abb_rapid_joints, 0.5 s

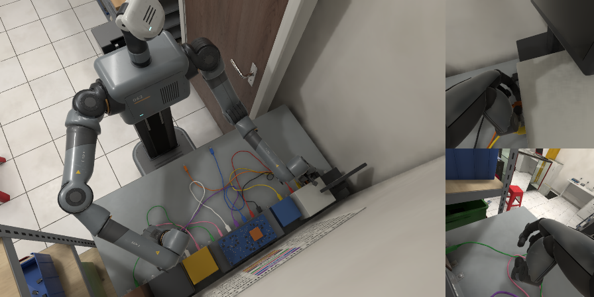R joints 73 52 -87 69 -94 104 12, 527 -282 127, 16 -20 -97, -91 -41 -6, 10, tips 17 28 107, 26 65 109, 6 44 75, -13 40 66. L joints 30 13 7 61 -16 -81 107, 640 439 38, 34 -16 -93, 21 -95 23, 0, tips 14 -36 107, 25 -57 109, 6 -45 64, -14 -43 56. Torso joints 766. Base. Camera 674 -151 1342, -26 25 -93, 53 84 7
T_ROB_R: MoveAbsJ [72.7,51.9,-87.1,69.2,-93.7,104.1,12.1], vmax, fine, tool0;
T_ROB_R: g_MoveTo 10.1;
T_ROB_R: Set_thumb [17.0,27.9,107.3];
T_ROB_R: Set_index [25.6,65.2,108.6];
T_ROB_R: Set_middle [5.6,43.7,74.6];
T_ROB_R: Set_ring [-13.1,40.2,66.3];
T_ROB_L: MoveAbsJ [29.7,13.5,7.5,60.7,-15.9,-81.0,107.0], vmax, fine, tool0;
T_ROB_L: g_MoveTo 0.0;
T_ROB_L: Set_thumb [14.1,-35.6,107.3];
T_ROB_L: Set_index [24.8,-56.8,109.3];
T_ROB_L: Set_middle [5.6,-44.9,63.5];
T_ROB_L: Set_ring [-13.6,-43.4,55.9];
Set_torso [765.9];
Set_base [0.0,0.0,0.0];

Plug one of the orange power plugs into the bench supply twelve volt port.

T_ROB_R: MoveAbsJ [72.7,51.5,-87.2,68.2,-93.7,104.2,11.5], vmax, fine, tool0;
T_ROB_R: Set_thumb [16.7,27.7,107.5];
T_ROB_R: Set_index [25.1,65.4,108.4];
T_ROB_R: Set_middle [5.6,43.9,74.6];
T_ROB_R: Set_ring [-13.4,40.9,65.9];
T_ROB_L: MoveAbsJ [32.1,13.9,6.9,57.1,-15.6,-79.7,107.7], vmax, fine, tool0;
T_ROB_L: Set_thumb [20.5,-57.9,93.5];
T_ROB_L: Set_index [23.3,-35.9,93.4];
T_ROB_L: Set_middle [5.6,-44.8,63.6];
T_ROB_L: Set_ring [-13.6,-43.4,56.0];
